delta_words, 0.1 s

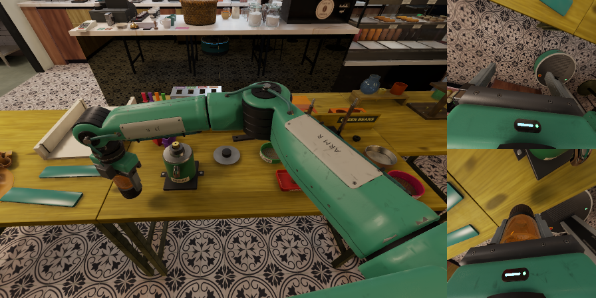R -281 472 339, 0 100 -1, 95 0 -31, 57. L -614 303 140, 0 100 0, 99 0 17, 110. Base. Head -10 44. Camera 577, 0 70 72, 100 0 0

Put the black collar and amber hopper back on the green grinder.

R right 2 up 51 away 3 ccw 16 close 6 L right 0 tipaway 0 B500500500 E501500
